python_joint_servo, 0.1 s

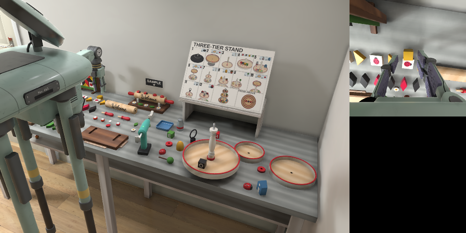R joints -57 98 90 56 83 95 -7, 806 321 75, 0 0 -100, 13 -99 0, 47. Torso joints 618. Base. Camera -504 -819 816, 79 36 -49, 42 -91 1
arm.servo_j([-0.998, 1.719, 1.578, 0.976, 1.442, 1.651, -0.116])
arm.gripper.move(0.047)
torso.move(0.618)
base.move(0.000, 0.000, 0.000)

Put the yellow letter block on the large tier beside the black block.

arm.servo_j([-0.997, 1.716, 1.581, 0.981, 1.448, 1.641, -0.124])
